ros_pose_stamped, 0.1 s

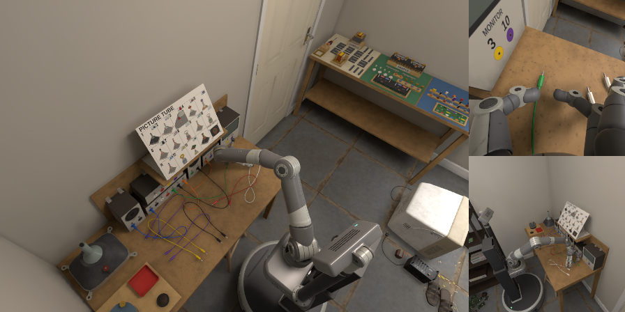R 698 -288 35, 8 -65 -76, -96 -25 11, 22, tips 0 -24 158, 30 122 159, 0 22 160, -30 125 157. Camera 117 593 1460, 33 -49 -81, -77 -63 7
pose: {position: {x: 0.6982, y: -0.2882, z: 0.0353}, orientation: {x: 0.753, y: -0.558, z: 0.239, w: 0.253}}
gripper: {position: 0.0224}
thumb: {thumb_x: 0.0000, thumb_y: -0.0240, thumb_z: 0.1577}
index: {index_x: 0.0303, index_y: 0.1220, index_z: 0.1594}
middle: {middle_x: 0.0000, middle_y: 0.0217, middle_z: 0.1600}
ring: {ring_x: -0.0303, ring_y: 0.1250, ring_z: 0.1567}

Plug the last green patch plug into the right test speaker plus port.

pose: {position: {x: 0.6997, y: -0.2898, z: 0.0331}, orientation: {x: 0.755, y: -0.556, z: 0.240, w: 0.252}}
gripper: {position: 0.0226}
thumb: {thumb_x: 0.0000, thumb_y: -0.0238, thumb_z: 0.1577}
index: {index_x: 0.0303, index_y: 0.1256, index_z: 0.1559}
middle: {middle_x: 0.0000, middle_y: 0.0221, middle_z: 0.1599}
ring: {ring_x: -0.0303, ring_y: 0.1251, ring_z: 0.1569}
